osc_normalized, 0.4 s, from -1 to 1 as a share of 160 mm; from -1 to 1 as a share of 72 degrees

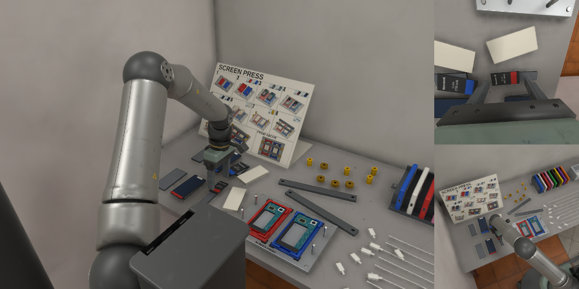R 257 -504 38, -1 14 -99, -10 99 14, 77. Camera -318 177 757, 54 -64 -55, -79 -62 -5

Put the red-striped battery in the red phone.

[0.003, -0.002, -0.051, -0.006, -0.001, -0.001, -0.40]
